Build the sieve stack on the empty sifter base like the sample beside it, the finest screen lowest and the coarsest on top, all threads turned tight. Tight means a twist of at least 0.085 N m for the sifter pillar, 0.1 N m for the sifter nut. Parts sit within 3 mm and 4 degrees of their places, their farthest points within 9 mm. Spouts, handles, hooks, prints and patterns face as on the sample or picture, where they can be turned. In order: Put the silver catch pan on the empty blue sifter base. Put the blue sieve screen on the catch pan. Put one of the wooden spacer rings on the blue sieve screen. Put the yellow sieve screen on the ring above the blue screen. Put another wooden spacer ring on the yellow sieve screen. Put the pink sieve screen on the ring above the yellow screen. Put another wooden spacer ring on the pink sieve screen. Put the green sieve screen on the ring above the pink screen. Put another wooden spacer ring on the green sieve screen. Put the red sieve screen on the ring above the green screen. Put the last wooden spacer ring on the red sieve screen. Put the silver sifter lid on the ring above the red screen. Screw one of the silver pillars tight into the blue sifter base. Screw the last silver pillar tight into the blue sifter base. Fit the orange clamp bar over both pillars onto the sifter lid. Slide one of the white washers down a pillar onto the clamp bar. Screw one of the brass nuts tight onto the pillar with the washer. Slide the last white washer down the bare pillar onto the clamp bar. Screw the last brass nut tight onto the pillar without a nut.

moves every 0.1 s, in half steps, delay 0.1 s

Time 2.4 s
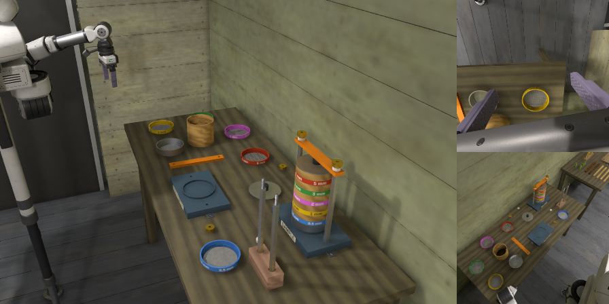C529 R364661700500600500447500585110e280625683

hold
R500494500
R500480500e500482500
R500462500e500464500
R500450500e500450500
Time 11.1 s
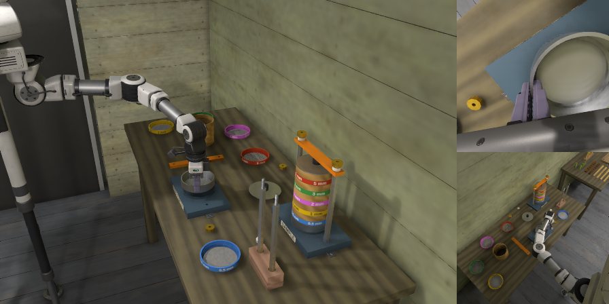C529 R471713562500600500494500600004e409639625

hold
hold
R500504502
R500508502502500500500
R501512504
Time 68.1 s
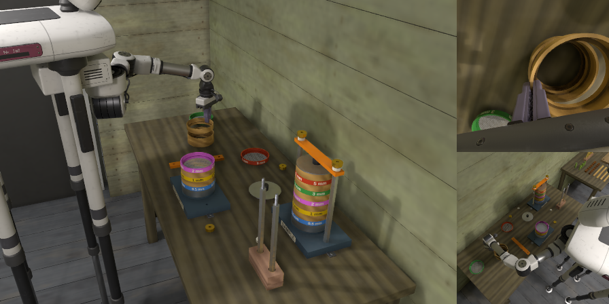C529 R473706695501600500446500416003e391626663

R505468388
R504468386e486476495
R504468386499500502500
R504468386
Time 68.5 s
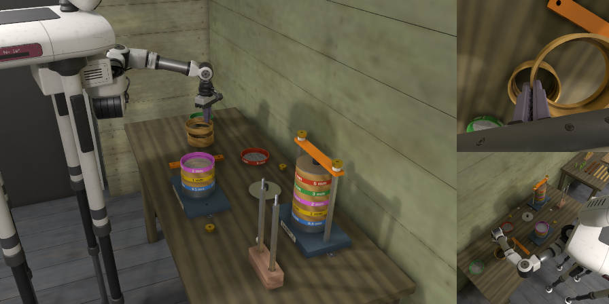C529 R474698675501600500446501416003e387619662

R504468386
R504468386
R504468386
R504468386
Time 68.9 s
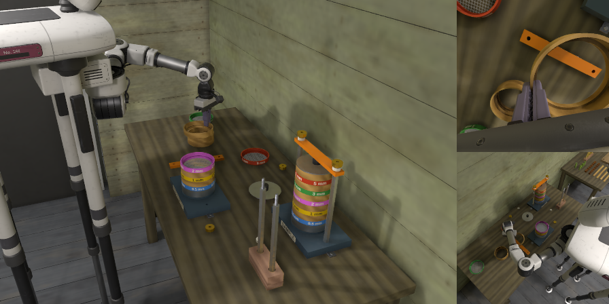C529 R475691652500600500446500416003e388613661

R504468386
R505468388
R507468388
R505470388
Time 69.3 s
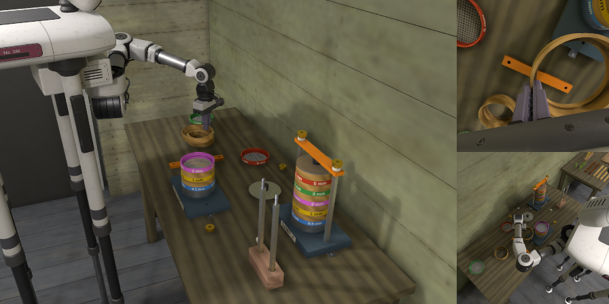C529 R476685629500600500446500416003e394607660

R504470386
R505470388e566484493
R505474388e581514495
R505486396e583522495
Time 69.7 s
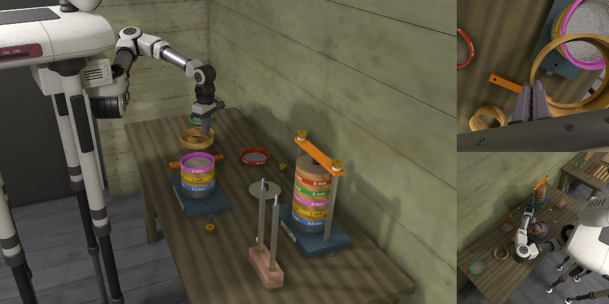C529 R478678607500600500446500416003e406602658

R503514423
R502536456
R502538483
R501526496
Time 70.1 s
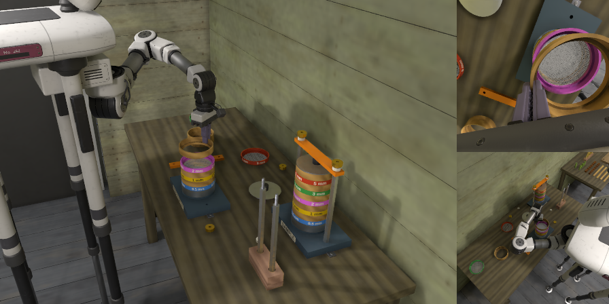C529 R479680591500600500446500416003e420606657

R500518500
R500514500
hold
hold
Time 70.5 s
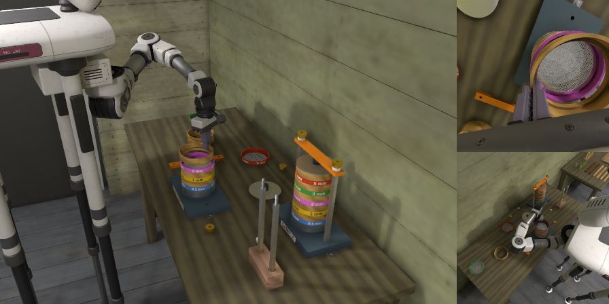C529 R479684590500600500446500416003e422608658

R500500500
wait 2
R501504498
R503510497
R503514497
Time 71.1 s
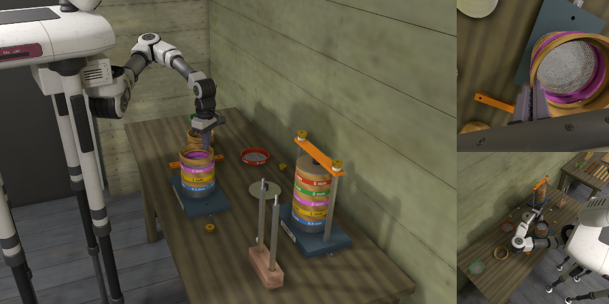C529 R479685590500600500446500416003e422608658

R502514500
R500512500
R500510500500500500517
R500506500
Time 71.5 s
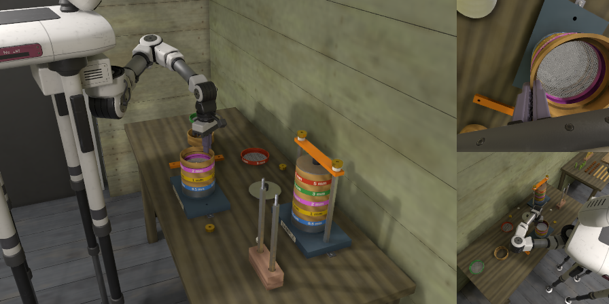C529 R479688589500600500446500416003e424609658

hold
hold
hold
hold
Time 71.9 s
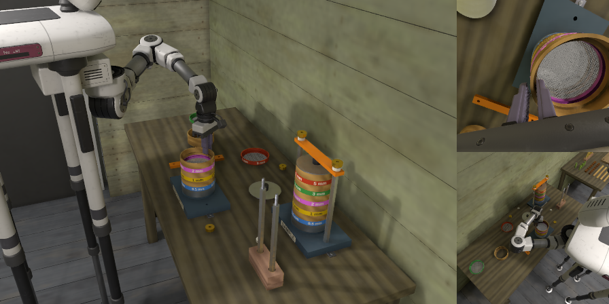C529 R479688589500600500446500416019e424610658

R500498500
R500484500
R500468502
R497456515500492500500
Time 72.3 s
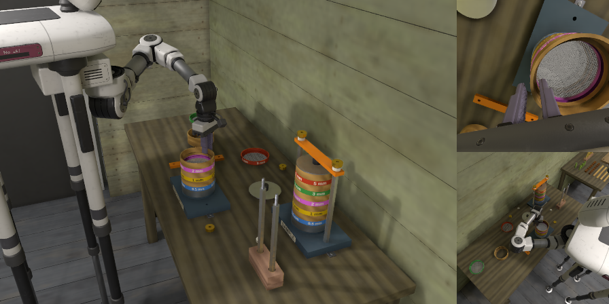C529 R479687589500600500446500416020e423609657

R494454534500482500504
R488474556500470500500
R486500571500464500500
R485518577500460500500
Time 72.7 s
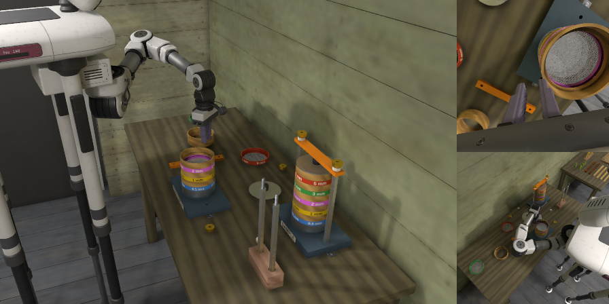C529 R478680597500600500459500409021e415605658

R486520579500458500500
R484520580500458500500
R484520580500458500500
R483520578500458500500
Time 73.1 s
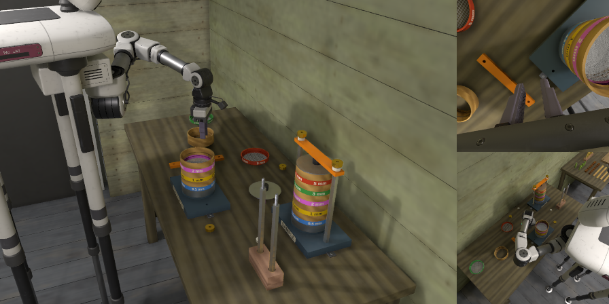C529 R474684613500600499487499401024e401606660

R486520579500458500500
R486520579500460502500
R486518579500460502500
R485518577502458500500
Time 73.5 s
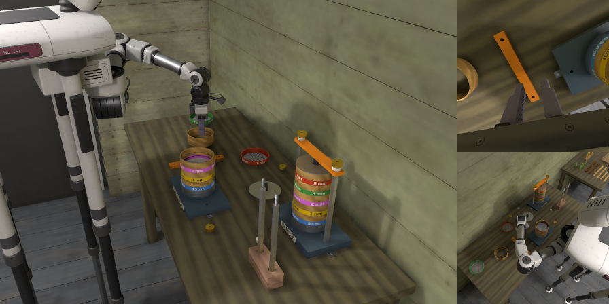C529 R471688629499600499516499401024e390608660

R486518579502458500500
R486520579500458500500
R486520579500460500500
R485520577500460500500
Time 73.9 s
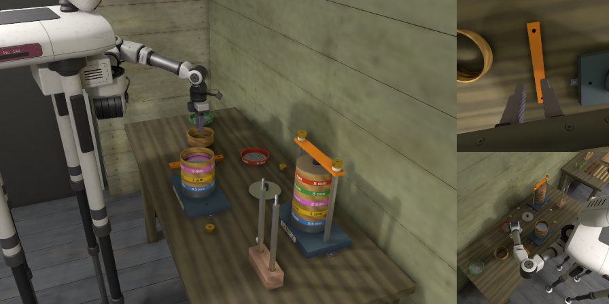C529 R468692645500600499544499410024e383609659

R486518579502458500500e477516499
R486518579502458500500
R484518580502458500500
R486518579500460500500
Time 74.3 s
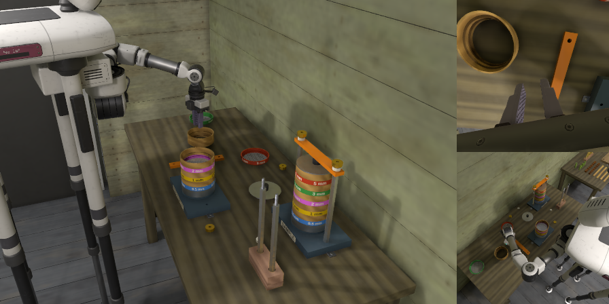C529 R465696661500600500568500426024e378613659

R486520579500460500500
R486520579500460500500
R486520579500458500500
R485518577500458500500
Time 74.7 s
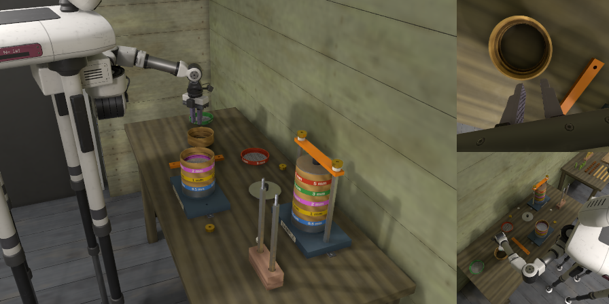C529 R461700677500600499586500448024e377615659

R485518577502458500500
R485518577502460500500
R486520579500460500500
R486518579500458500500
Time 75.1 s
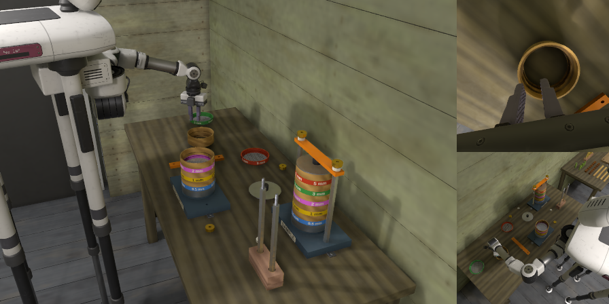C529 R458704693500600499597500475024e378619660

R484520580502458500500
R486520579502458500500
R486518579500460500500
R486518579500460500500
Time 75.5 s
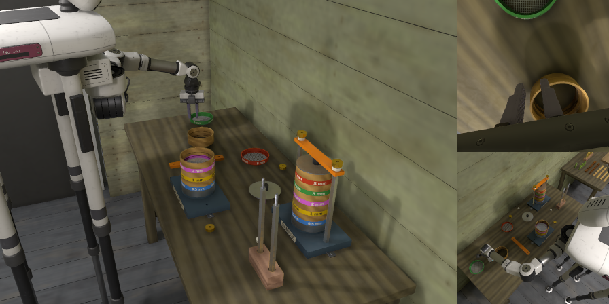C529 R455708709500600499600500504024e381623661

R486520579500460500500
R486520579502458500500
R485520577502458500500
R486520579502458500500
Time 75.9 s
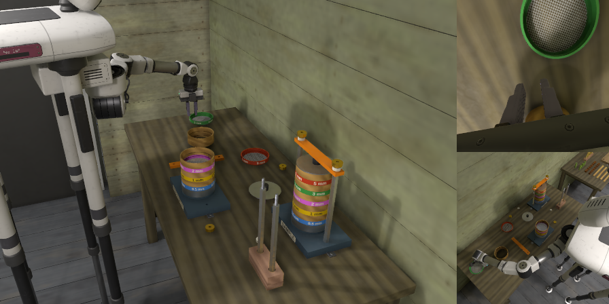C529 R452711724500600499595500532024e389629663

R487522575500460500500
R490528556500472500500
R495532530500484500500
R499524513
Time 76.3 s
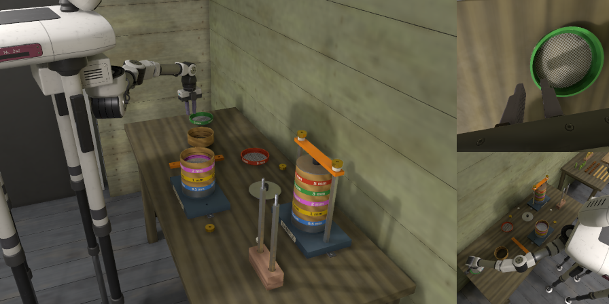C529 R449717737501600499584500554024e401636664

hold
hold
hold
R498510499
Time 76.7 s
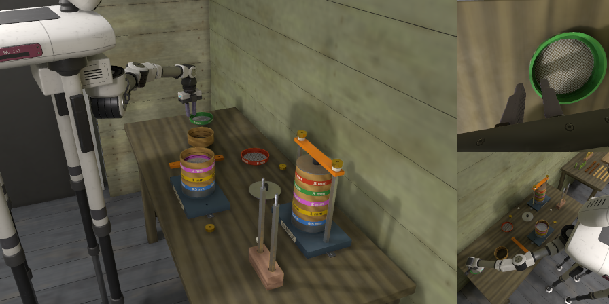C529 R449719738500600499584500555024e404638663

R498520499
R500528498
R500530500
R500530498
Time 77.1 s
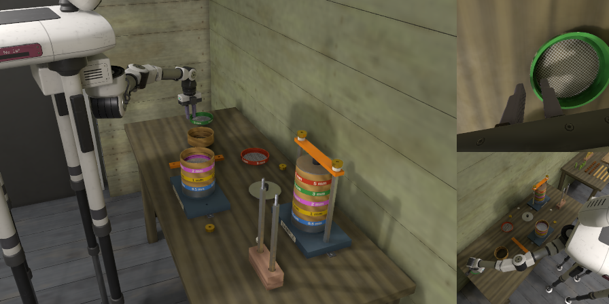C529 R449722738500600499584500555024e404640663

R500526498
R502514500
hold
hold
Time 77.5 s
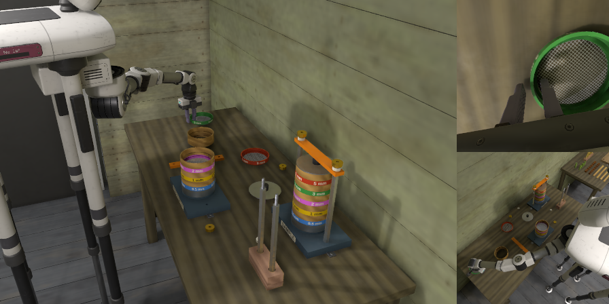C529 R449727738500600499584500555024e405643663

R500500500500500500476
hold
hold
hold
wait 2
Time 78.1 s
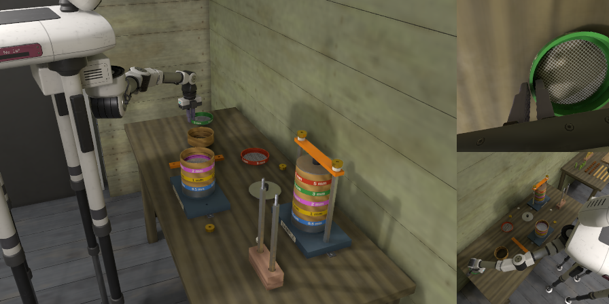C529 R449727738500600499584500555005e405643663

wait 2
R500498500
R500484500
R499464496
R502438483502506500500
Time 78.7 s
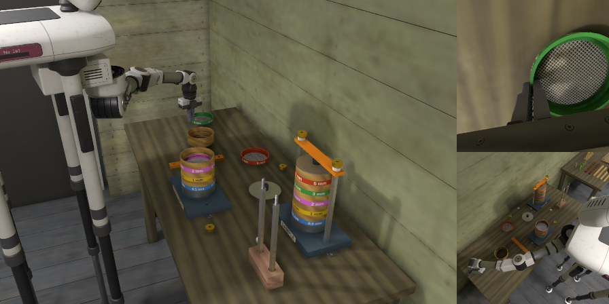C529 R449726738500600499584500555004e405643663

R504422466502514500500
R509428440500526500500
R510444420498534500500
R512462409498540500500
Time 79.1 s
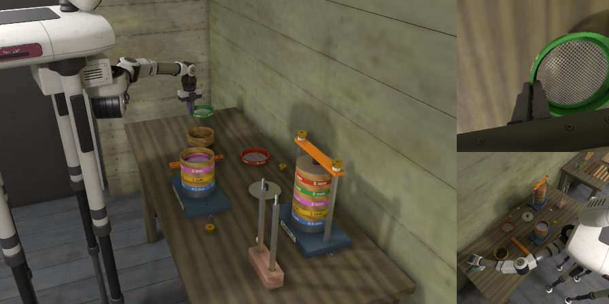C529 R450713731500600500588500547004e394632664

R513468407500540500500
R513472407500540500500
R513472407500540500500
R513472407498542500500e465476490
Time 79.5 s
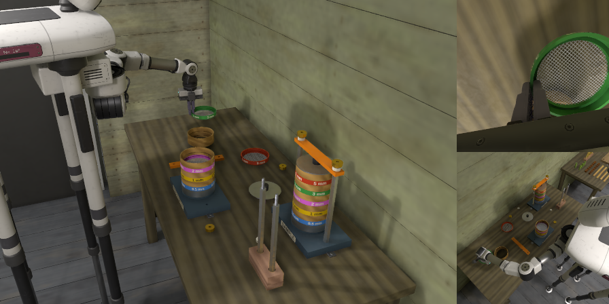C529 R452706713500600500598500521004e382622662

R513470407498542500500
R513472407498540500500
R513470407500540500500
R515472406500540500500
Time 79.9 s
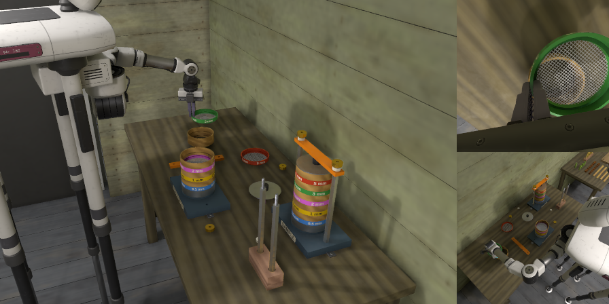C529 R455700694500600500600500493004e376617659

R515472406498540500500
R514472409498540499500
R512472409498540499500
R513472407498540500500
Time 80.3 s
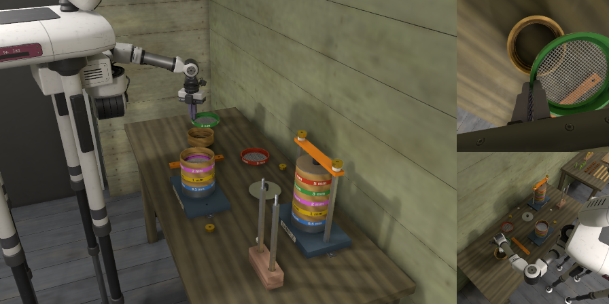C529 R458694676500600500594500466004e373611657

R515472406498540500500
R516470408500540500500
R512472409500538500500
R511472407500538500500
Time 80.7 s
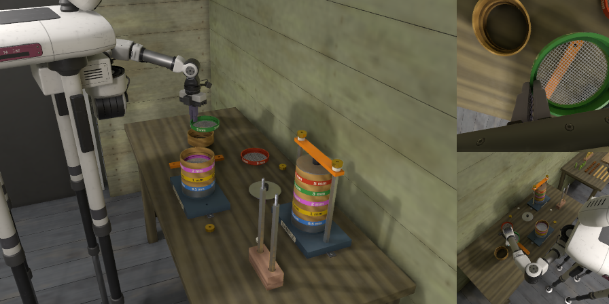C529 R461688657500600500581500441004e374607656

R513472407498540500500
R513472407498540500500
R513472407498540500500
R514472409500540500500
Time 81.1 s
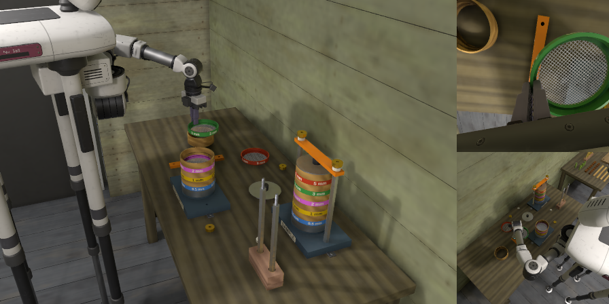C529 R464683638500600500562500421004e378603656

R514472409498540500500e543494507
R514472409498538500500e548518513
R513472407498538500500e557530517
R513472407500540498500e564518512
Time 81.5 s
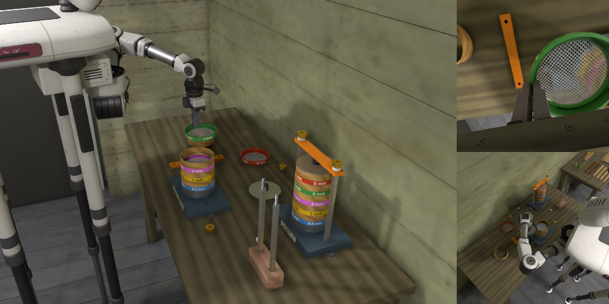C529 R467677620499600500538500407004e387602658

R514472409500540500500
R512480409498540500500
R513492413498538500500
R510516436498528499500
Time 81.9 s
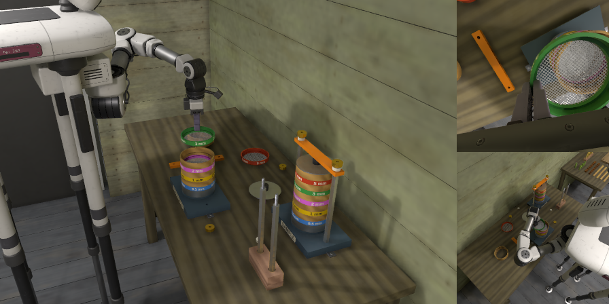C529 R470672601499600500511500401004e402603659

R506536464500516500500
R503538485
R501526496
R500516500
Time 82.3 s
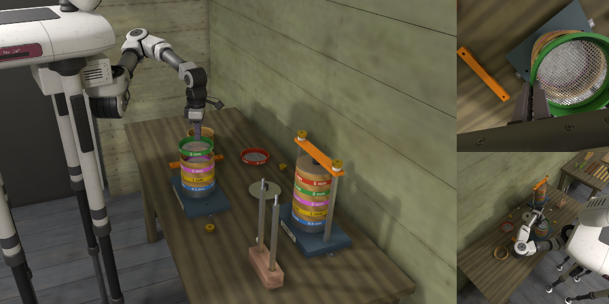C529 R471677592499600500497500400004e412604658

R500512502
R500508500
hold
hold
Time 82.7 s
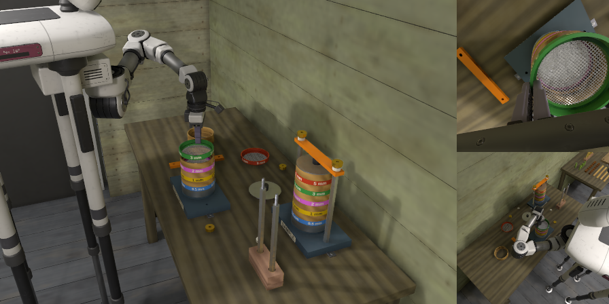C529 R471680592499600500497500400004e413605659

hold
R500504500498498500500
R502510500
R502512500
R502512500
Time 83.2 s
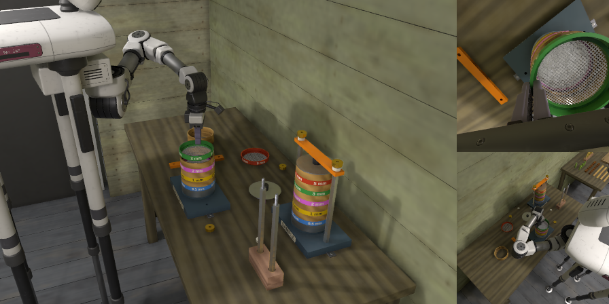C529 R471681592499600499498499400004e413606659

R500512500
R500512498500498500516
hold
hold
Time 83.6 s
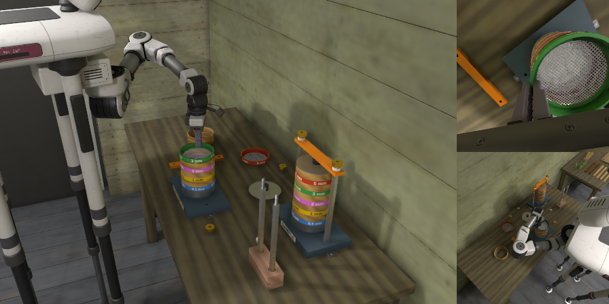C529 R471683592499600499498499400004e414607659

hold
hold
hold
R500498500
